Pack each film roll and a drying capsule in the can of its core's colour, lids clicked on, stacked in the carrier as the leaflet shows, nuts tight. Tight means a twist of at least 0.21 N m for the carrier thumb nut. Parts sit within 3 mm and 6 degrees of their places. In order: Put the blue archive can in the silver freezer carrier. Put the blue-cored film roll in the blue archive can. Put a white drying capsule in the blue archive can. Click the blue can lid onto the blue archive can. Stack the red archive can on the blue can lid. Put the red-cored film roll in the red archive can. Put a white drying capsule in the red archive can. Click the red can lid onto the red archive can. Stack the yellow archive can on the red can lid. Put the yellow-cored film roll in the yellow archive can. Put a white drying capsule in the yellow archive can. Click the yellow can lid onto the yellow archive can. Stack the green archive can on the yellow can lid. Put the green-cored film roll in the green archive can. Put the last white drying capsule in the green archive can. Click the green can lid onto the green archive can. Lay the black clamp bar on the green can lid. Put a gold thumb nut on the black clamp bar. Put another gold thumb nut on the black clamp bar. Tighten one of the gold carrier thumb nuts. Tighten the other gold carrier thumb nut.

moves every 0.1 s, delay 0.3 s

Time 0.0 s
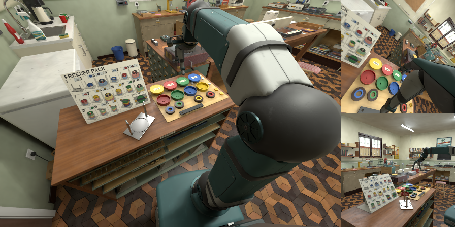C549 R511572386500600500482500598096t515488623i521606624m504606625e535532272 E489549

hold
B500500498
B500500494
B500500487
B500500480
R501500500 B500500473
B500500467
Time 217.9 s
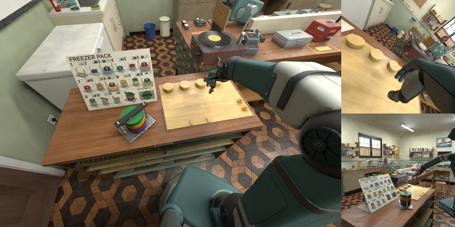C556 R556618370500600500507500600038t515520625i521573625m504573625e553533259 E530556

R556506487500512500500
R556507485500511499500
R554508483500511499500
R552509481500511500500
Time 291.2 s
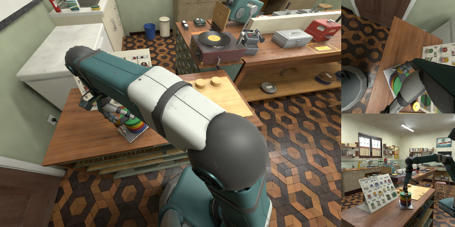C556 R451603310553582477425558534096t515480619i522613619m504612621e516541262 E530556

R480509492496556497500
R479510496497556497500i500503499m503513498
R479510500497556498500m503514497
R479511505497556498500i500499500
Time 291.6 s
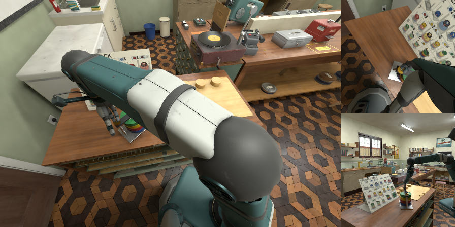C556 R443603304516581444474558577096t515480619i521617618m504612621e517540260 E530556

R480511508498556498500i500498500m503514497
R483512512498556498500i500498501
R485512515499556499500i499497502
R489511518499556500500i499497502m502515497
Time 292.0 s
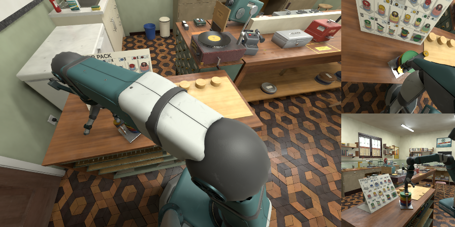C556 R433602305468580449540560569096t515479619i521619617m504613621e515541260 E530556

R493512520500556500500i498496502m501515497
R497511521500557500500i498496502
R500511520501553501500i497497501m500517495
R500511513501533502500i499499500
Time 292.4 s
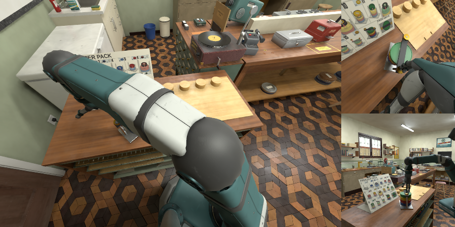C556 R428602313441580488579560515096t515479619i523616619m505612621e511544262 E530556

R498510506501512502500m500518495
R497510503i501501500m500519495
Rm499519494
R498509502
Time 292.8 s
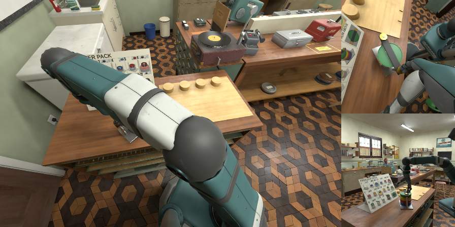C556 R429603321447581523574558467096t515480619i520613620m505612622e507547265 E530556

R498501502m499519494
R498494500502497503500m499520494
R498493492501477503500
R497496484501456502500m499509496
R499498481500447501500m500493502
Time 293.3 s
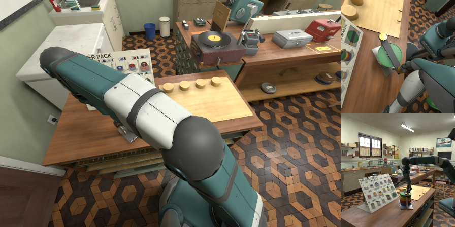C556 R428602321447581523574558467096t515480619i521614620m505615621e507548265 E530556

R503499480500445501500m500486505
R507499481500445501500m500485505
R511500483500444500500t502500500
R514500486500445500500
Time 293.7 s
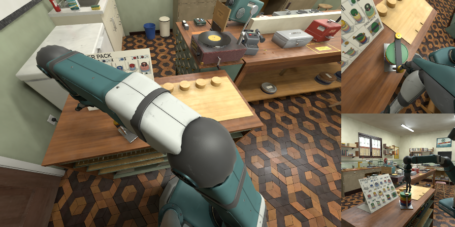C556 R427600314441580491580560511096t515479619i521614620m504630616e510545262 E530556

R517501489500445500500
R519500493500445500500
R520500497500445500500t499500500
R520500501500444500500
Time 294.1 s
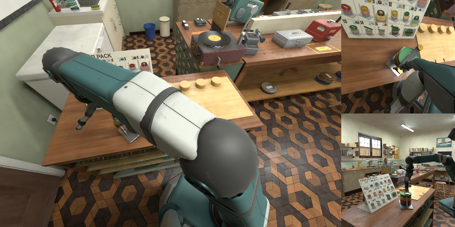C556 R433600305467580450544560566096t516480619i521614620m504615621e514542260 E530556

R520500505500445500500
R518500509500445500500t499500500
R516500513500445500500
R513501516500445500500
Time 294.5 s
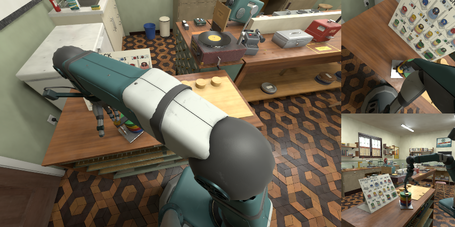C556 R443600303516580442479560577096t516480619i521614620m504615621e517541260 E530556

R509501518500445500500
R505500519500445500500
R501500520500445500500
R497501520500444499500
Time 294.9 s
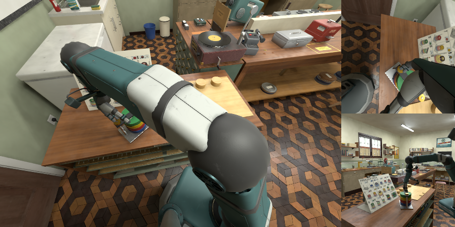C556 R452600309554580473428560536096t515480619i521614620m504615621e516541262 E530556

R493501519500444499500
R489500516500445500500
R486500513500445500500
R483500510500445500500
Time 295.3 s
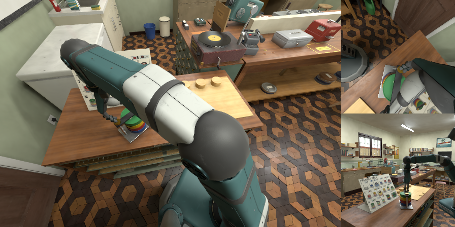C556 R452600320556580523426560470096t515480619i521614620m504615621e513544265 E530556

R481500507500445500500
R480500502500445500500
R480500498500445500500
R481500494500445500500
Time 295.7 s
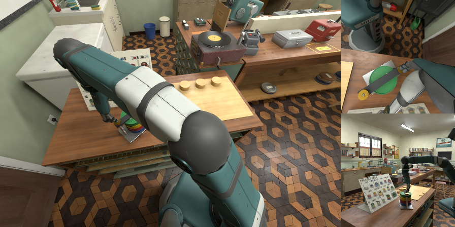C556 R445600327520580557473560425096t515480619i521614620m504615621e509547267 E530556

R483501492500449500500
R490508494500468501500
R499515498500493501500
R508512504500522500500
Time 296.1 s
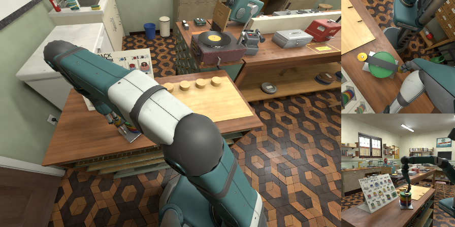C556 R434601327471580552539560430096t515480619i521614620m504615621e507548266 E530556

R513511510500545500500
R516509510501555501500i500505498m501506499
R519509507501557501500i500507497m501508499
R520509503501556501500m502509498
